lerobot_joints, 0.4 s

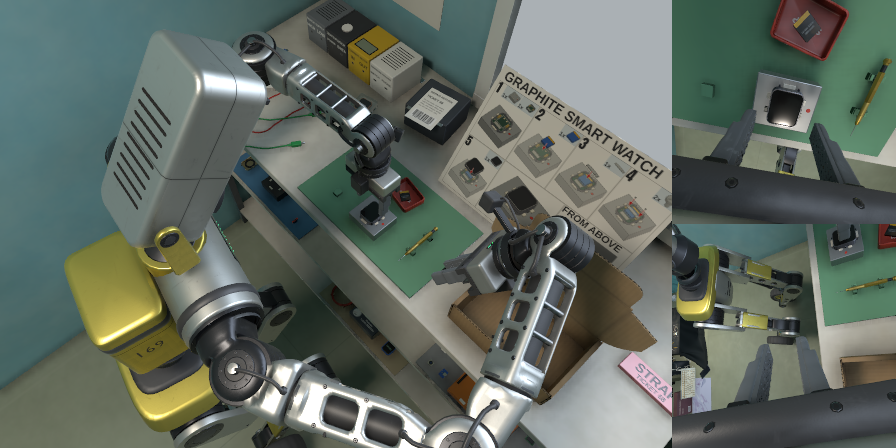R joints 104 56 -88 86 -43 106 122, 393 -232 249, -40 47 -79, 92 26 -30, 26. L joints 95 20 -95 97 -86 86 -95, 426 32 94, 0 0 -100, 16 -99 0, 58. Torso joints 302. Base. Camera 90 -458 1017, 22 45 -86, 85 -52 -5
{"right_j1.pos": 104.0, "right_j2.pos": 56.1, "right_j3.pos": -87.8, "right_j4.pos": 86.5, "right_j5.pos": -43.5, "right_j6.pos": 106.4, "right_j7.pos": 121.7, "right_grip.pos": 24, "left_j1.pos": 95.1, "left_j2.pos": 20.3, "left_j3.pos": -94.9, "left_j4.pos": 96.5, "left_j5.pos": -85.8, "left_j6.pos": 86.1, "left_j7.pos": -95.0, "left_grip.pos": 53, "t1.pos": 302.5, "forward.pos": 0.0, "left.pos": 0.0, "turn_left.pos": 0.0}

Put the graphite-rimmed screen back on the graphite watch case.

{"right_j1.pos": 104.0, "right_j2.pos": 56.1, "right_j3.pos": -87.8, "right_j4.pos": 86.5, "right_j5.pos": -43.5, "right_j6.pos": 106.4, "right_j7.pos": 121.7, "right_grip.pos": 24, "left_j1.pos": 101.2, "left_j2.pos": 32.5, "left_j3.pos": -89.9, "left_j4.pos": 110.0, "left_j5.pos": -78.9, "left_j6.pos": 92.3, "left_j7.pos": -92.8, "left_grip.pos": 53, "t1.pos": 302.4, "forward.pos": 0.0, "left.pos": -0.1, "turn_left.pos": 0.0}
